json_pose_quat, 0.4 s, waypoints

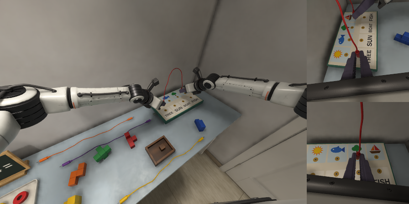R 710 -294 119, 68 19 -71, 25 -97 -2, 11. L 593 -125 130, 44 -55 -70, -78 -62 0, 12. Base. Camera 152 -11 570, 72 -9 -69, -13 -99 0
{"right": {"position": [0.710, -0.294, 0.119], "rotation": [0.057, -0.917, -0.115, -0.378], "gripper": 0.011}, "left": {"position": [0.593, -0.125, 0.130], "rotation": [0.165, 0.831, -0.402, 0.347], "gripper": 0.012}, "base": [0.000, 0.000, 0.000]}

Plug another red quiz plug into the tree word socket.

{"right": {"position": [0.736, -0.289, 0.077], "rotation": [0.042, -0.920, -0.081, -0.380], "gripper": 0.000}, "left": {"position": [0.612, -0.151, 0.080], "rotation": [0.163, 0.837, -0.388, 0.350], "gripper": 0.000}}
